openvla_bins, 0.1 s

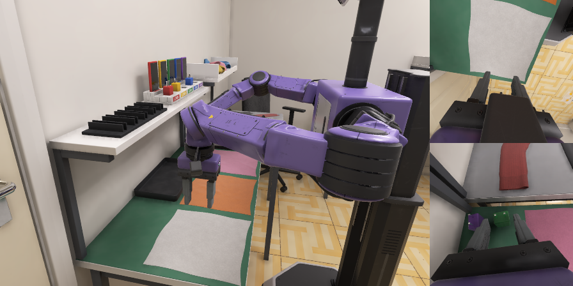R -78 -7 1354, 2 41 91, 100 4 -4, 51. L -40 144 670, -3 94 35, 98 10 -19, 48. Base. Camera 1254, 2 -94 -35

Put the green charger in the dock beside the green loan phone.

128 130 133 128 127 127 131 128 128 128 128 128 128 131 128 128 128
